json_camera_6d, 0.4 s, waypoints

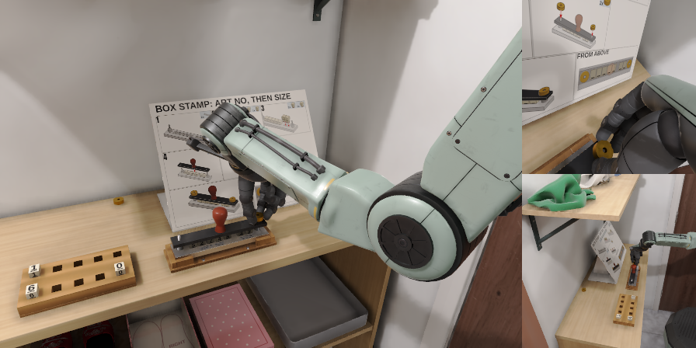R -5 87 809, -5 90 44, 64 -31 71, 17, tips 19 36 149, 31 74 150, 8 72 148, -14 51 68. Camera 508, 3 -89 -45
{"arm": {"position": [-0.005, 0.087, 0.809], "rotation": [-0.770, -0.313, 0.556, 0.636, -0.309, 0.707], "gripper": 0.017, "thumb": [0.019, 0.036, 0.149], "index": [0.031, 0.074, 0.150], "middle": [0.008, 0.072, 0.148], "ring": [-0.014, 0.051, 0.068]}}

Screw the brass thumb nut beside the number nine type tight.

{"arm": {"position": [-0.005, 0.088, 0.809], "rotation": [-0.413, -0.421, 0.808, 0.909, -0.145, 0.390], "gripper": 0.003, "thumb": [0.022, 0.043, 0.148], "index": [0.030, 0.070, 0.149], "middle": [0.008, 0.073, 0.149], "ring": [-0.014, 0.051, 0.068]}}
